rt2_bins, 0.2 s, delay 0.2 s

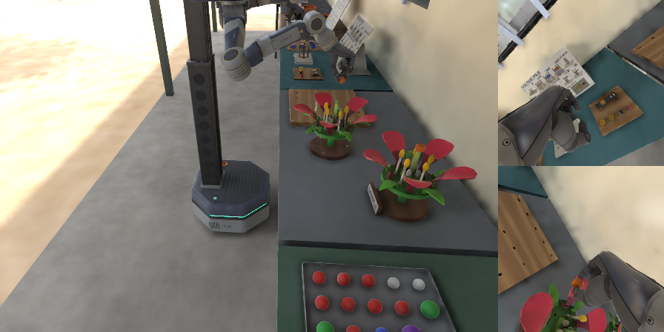R 516 -399 1089, 13 -17 -98, 92 39 5, 7, tips 16 32 124, 16 64 125, 7 45 65, -10 43 57, -22 41 52. L 370 369 1112, -1 0 -100, -100 0 1, 11, tips 17 -28 107, 17 -65 108, 6 -43 74, -10 -40 66, -21 -39 59. Base. Camera 272 -1591 1519, -8 81 -58, 100 9 -2

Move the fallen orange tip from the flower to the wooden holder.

0 136 147 128 132 133 148 255 128 128 128 128 128 128 128 128 128 128 128 128 128 128 128 128 128 128 128 128 128 225 128 128 128 128 128 128 128 128 128 128 128 128 128 128 128 128 128 128
